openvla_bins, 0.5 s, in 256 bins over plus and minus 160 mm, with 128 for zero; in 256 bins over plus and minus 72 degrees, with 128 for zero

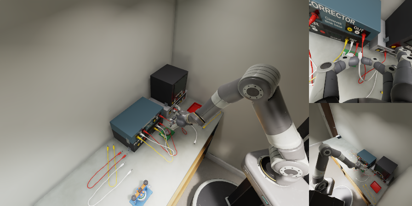R 131 122 1118, -46 14 88, 48 -79 38, 4, tips 0 -16 158, 30 104 171, 0 11 161, -30 107 171. Base. Camera 1017, -1 -75 -67

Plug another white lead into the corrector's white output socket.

77 137 162 130 142 144 0 128 130 127 128 126 129 128 126 126 128 127 129 128 128 128
